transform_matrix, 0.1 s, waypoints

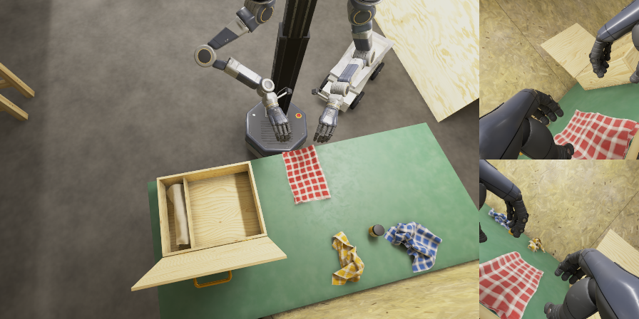R 509 -78 991, 55 21 -81, 75 30 59, 46, tips 15 17 125, 21 77 125, 4 78 125, -13 78 122, -28 80 110. L 509 76 991, 54 -22 -81, -75 31 -58, 46, tips 15 -16 125, 21 -77 125, 4 -77 125, -13 -78 121, -28 -79 109. Base. Camera 1083 -269 2060, -39 -1 -92, -2 100 0
right matrix: -0.370 0.747 0.552 0.509 0.929 0.302 0.213 -0.078 -0.007 0.592 -0.806 0.991; gripper: 0.046; thumb: 0.015 0.017 0.125; index: 0.021 0.077 0.125; middle: 0.004 0.078 0.125; ring: -0.013 0.078 0.122; little: -0.028 0.080 0.110
left matrix: -0.376 -0.752 0.542 0.509 -0.927 0.307 -0.217 0.076 -0.004 -0.583 -0.812 0.991; gripper: 0.046; thumb: 0.015 -0.016 0.125; index: 0.021 -0.077 0.125; middle: 0.004 -0.077 0.125; ring: -0.013 -0.078 0.121; little: -0.028 -0.079 0.109
base: 0.000 0.000 0.000

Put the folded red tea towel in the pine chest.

right matrix: -0.364 0.752 0.549 0.510 0.931 0.295 0.214 -0.078 -0.001 0.589 -0.808 0.991; gripper: 0.044
left matrix: -0.375 -0.755 0.538 0.509 -0.927 0.306 -0.216 0.077 -0.001 -0.580 -0.815 0.991; thumb: 0.015 -0.017 0.124
base: -0.003 -0.062 0.143
